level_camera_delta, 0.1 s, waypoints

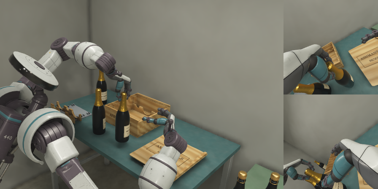R 89 650 1292, -76 0 64, 64 0 76, 108, tips 21 -6 153, 30 122 155, 6 123 154. L -83 609 1421, 0 100 0, -61 0 -79, 24, tips 21 -36 153, 31 -83 155, 6 -76 153. Base. Camera 930, 2 38 92, 100 -4 0

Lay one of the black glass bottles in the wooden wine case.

R499500498499500500501t500500500i500501499m500500500 L498494498501500499486t504476492i499520494m500503499 B500500500
